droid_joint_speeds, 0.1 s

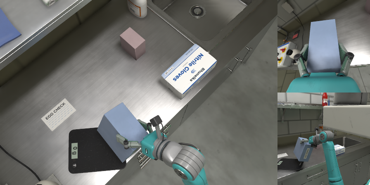R joints 10 27 124 19 -88 17, 970 -37 1107, 88 18 -43, -2 -91 -41, 82. Camera 766 69 1985, 29 -23 -93, -70 -72 -4

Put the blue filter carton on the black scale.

[-0.19, 0.29, -0.24, -0.09, -0.39, -0.49, 0.25]
